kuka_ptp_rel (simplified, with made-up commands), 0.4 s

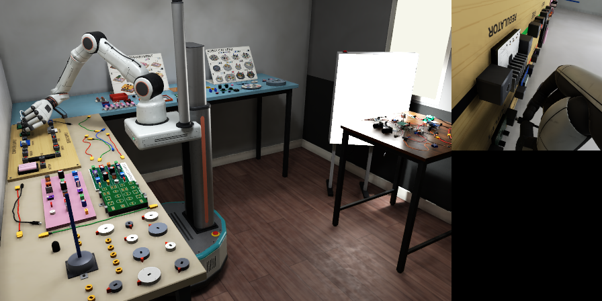R joints 48 49 91 -77 -92 -3, 667 -288 902, 90 7 -43, -6 100 4, 0, tips 23 54 155, 26 77 158, 9 65 88, -14 61 79, -32 59 72. Torso joints 529. Base. Camera 519 1767 1516, -41 -83 -39, -89 45 -2

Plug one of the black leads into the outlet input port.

PTP_REL {A1 -0.36, A2 -0.55, A3 -0.71, A4 -2.55, A5 1.06, A6 2.86}
SET_thumb({thumb_x 0.9, thumb_y 6.0, thumb_z -3.0})
SET_index({index_x 1.1, index_y -5.1, index_z -3.1})
